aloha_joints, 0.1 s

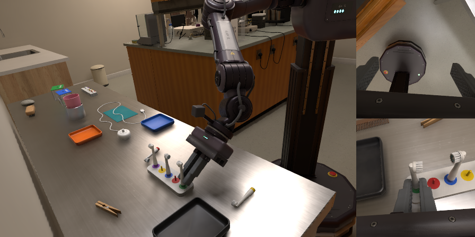R joints 82 55 -113 66 -37 -39 150, 640 -569 34, 47 -62 -63, -80 -60 -1, 10. L joints 125 -15 -112 57 -84 45 157, 503 -99 296, 0 0 -100, 0 -100 0, 110. Torso joints 755. Camera 1079 -501 417, -88 -14 -45, -10 99 -11
[2.190, -0.254, -1.961, 1.002, -1.466, 0.791, 2.748, 1.00, 1.429, 0.955, -1.971, 1.145, -0.647, -0.677, 2.621, 0.09, 0.755]

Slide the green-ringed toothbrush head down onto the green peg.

[2.190, -0.258, -1.964, 0.997, -1.466, 0.794, 2.745, 1.00, 1.424, 0.952, -1.972, 1.141, -0.644, -0.675, 2.622, 0.22, 0.755]
